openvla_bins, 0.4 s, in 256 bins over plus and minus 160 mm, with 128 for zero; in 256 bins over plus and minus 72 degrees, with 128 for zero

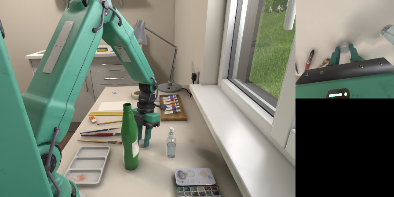R -20 166 742, -9 98 19, 75 19 -64, 30. Camera 461, -4 -92 -39

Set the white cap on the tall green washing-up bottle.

128 128 128 129 128 127 95
